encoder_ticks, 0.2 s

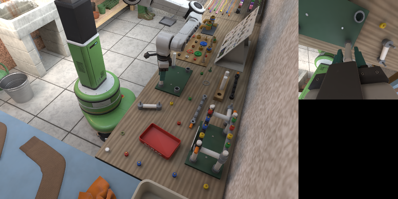R joints -36 72 104 126 -68 -89 -122, 590 -151 92, -1 0 -100, 50 -87 0, 38. Torso joints 505. Base. Camera 895 -963 837, -29 61 -74, 90 43 1
1637,2867,3234,3480,1278,1030,658,38,505,0,0,2048

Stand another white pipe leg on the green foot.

1637,2868,3234,3480,1277,1030,657,40,505,0,0,2048
